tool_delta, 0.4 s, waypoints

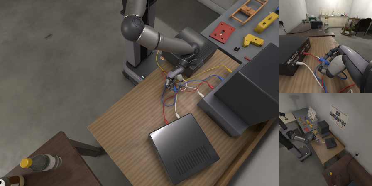R 156 680 311, 11 68 -73, -99 -1 -16, 3, tips 15 27 91, 16 47 92, 6 38 55, -8 36 49. Base. Camera 1560, -1 92 40, 100 2 0

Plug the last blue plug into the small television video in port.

R485343460532495469497t501504499i501496498m500500500r500500500
